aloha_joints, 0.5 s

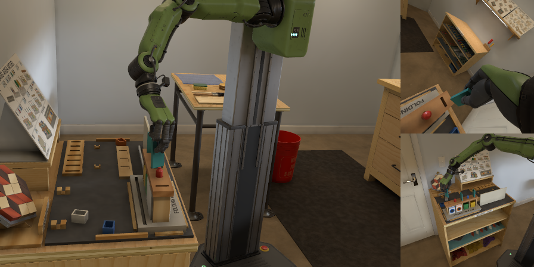R joints -51 98 56 34 87, 390 -680 256, 4 -12 -99, 99 14 2, 4, tips 15 37 125, 21 57 126, 4 56 126, -10 40 66. Torso joints 915. Base. Camera 1379 -1160 701, -80 49 -34, 50 86 8
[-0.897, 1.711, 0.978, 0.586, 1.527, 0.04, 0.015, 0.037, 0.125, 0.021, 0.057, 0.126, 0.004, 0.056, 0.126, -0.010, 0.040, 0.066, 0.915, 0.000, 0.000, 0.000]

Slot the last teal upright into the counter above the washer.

[-0.944, 1.710, 1.185, 0.183, 1.792, 0.00, 0.016, 0.050, 0.121, 0.020, 0.050, 0.124, 0.004, 0.052, 0.124, -0.010, 0.040, 0.066, 0.914, 0.000, 0.000, 0.000]
